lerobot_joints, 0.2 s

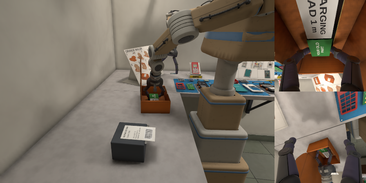R joints 87 49 -107 138 -63 -27 22, 289 -223 147, 21 22 -95, -86 51 -7, 126, tips 0 -74 146, 0 74 147. L joints 74 -3 -117 65 -37 3 -18, 381 -42 31, 1 -41 -91, 100 2 0, 51, tips 0 34 146, 0 -34 146. Torso joints 594. Base. Camera 422 829 412, 7 -92 -38, -100 -7 -1
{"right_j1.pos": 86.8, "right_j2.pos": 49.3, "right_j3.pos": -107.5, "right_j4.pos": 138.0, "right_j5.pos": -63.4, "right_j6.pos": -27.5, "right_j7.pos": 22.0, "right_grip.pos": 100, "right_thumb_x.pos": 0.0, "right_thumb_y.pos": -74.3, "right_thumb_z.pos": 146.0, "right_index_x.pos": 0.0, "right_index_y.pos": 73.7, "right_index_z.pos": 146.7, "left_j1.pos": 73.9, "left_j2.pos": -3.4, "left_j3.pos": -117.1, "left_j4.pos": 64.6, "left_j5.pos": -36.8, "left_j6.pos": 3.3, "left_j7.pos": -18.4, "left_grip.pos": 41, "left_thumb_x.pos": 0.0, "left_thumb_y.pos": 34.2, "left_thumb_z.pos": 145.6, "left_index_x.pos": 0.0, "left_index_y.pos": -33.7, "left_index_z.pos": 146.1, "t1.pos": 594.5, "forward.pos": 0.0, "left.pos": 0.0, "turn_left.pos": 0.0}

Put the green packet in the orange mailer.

{"right_j1.pos": 86.7, "right_j2.pos": 49.3, "right_j3.pos": -107.5, "right_j4.pos": 138.0, "right_j5.pos": -63.3, "right_j6.pos": -27.4, "right_j7.pos": 21.9, "right_grip.pos": 100, "right_thumb_x.pos": 0.0, "right_thumb_y.pos": -74.3, "right_thumb_z.pos": 146.0, "right_index_x.pos": 0.0, "right_index_y.pos": 73.2, "right_index_z.pos": 147.0, "left_j1.pos": 73.1, "left_j2.pos": -3.6, "left_j3.pos": -117.4, "left_j4.pos": 63.7, "left_j5.pos": -36.2, "left_j6.pos": 3.1, "left_j7.pos": -18.8, "left_grip.pos": 29, "left_thumb_x.pos": 0.0, "left_thumb_y.pos": 33.7, "left_thumb_z.pos": 145.7, "left_index_x.pos": 0.0, "left_index_y.pos": -32.7, "left_index_z.pos": 146.1, "t1.pos": 594.5, "forward.pos": 0.1, "left.pos": -0.1, "turn_left.pos": 0.0}
